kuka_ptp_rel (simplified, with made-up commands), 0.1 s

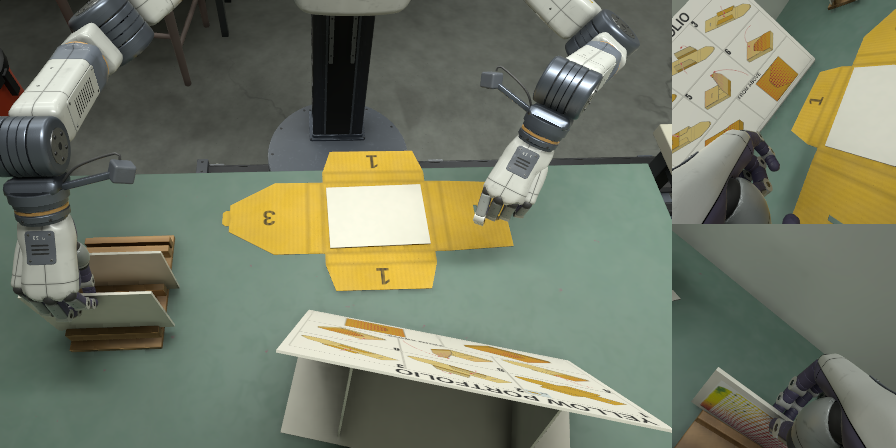R joints 84 35 -52 41 59 -71 0, 770 -408 144, 0 0 -100, 100 0 0, 0, tips 15 39 124, 20 53 125, 4 53 125, -13 52 123, -28 50 109. L joints 64 43 -47 96 68 -81 6, 607 195 91, -4 3 -100, -81 58 5, 30, tips 16 -16 107, 16 -78 107, 6 -43 74, -10 -40 66, -21 -39 60. Torso joints 566. Camera 1067 -108 832, -50 5 -86, 5 100 3

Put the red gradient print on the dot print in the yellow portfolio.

R: PTP_REL {A1 0.90, A2 -0.42, A3 0.04, A4 0.07, A5 -0.32, A6 -0.98, A7 0.46}
L: PTP_REL {A1 0.03, A2 -0.06, A3 -0.03, A4 -0.08, A5 -0.01, A6 -0.01, A7 -0.02}
L: GRIP(30.4)
